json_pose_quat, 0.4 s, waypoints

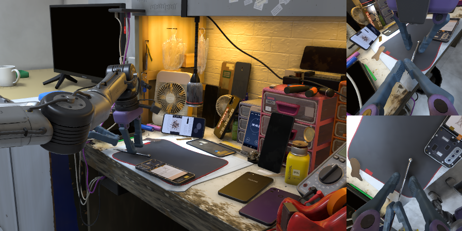R 669 -63 32, 19 0 -98, -90 -40 -18, 21. L 643 7 36, 71 -56 -42, -62 -79 0, 0. Camera 111 -882 386, 63 73 -26, 76 -65 2
{"right": {"position": [0.669, -0.063, 0.032], "rotation": [0.053, -0.833, 0.545, -0.081], "gripper": 0.021}, "left": {"position": [0.643, 0.007, 0.036], "rotation": [0.173, 0.798, -0.276, 0.507], "gripper": 0.000}}

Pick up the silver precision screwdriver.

{"right": {"position": [0.661, -0.048, 0.036], "rotation": [0.086, -0.827, 0.528, -0.176]}}
